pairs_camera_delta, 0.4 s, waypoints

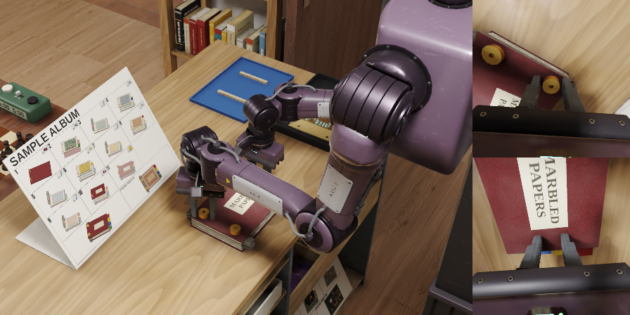R 57 53 1704, 0 76 66, -83 -37 43, 30. L -77 129 1609, 1 76 65, -99 -10 13, 33. Base. Camera 1204, 0 -76 -65

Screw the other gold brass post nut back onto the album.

R: position x=+1 y=+2 z=+2 rotation rx=+0.0 ry=+0.1 rz=-0.2 grip=+1 | L: position x=+0 y=+0 z=+0 rotation rx=-0.5 ry=-39.0 rz=-33.4 | base forward=+0 left=+0 turn_left=+0.0
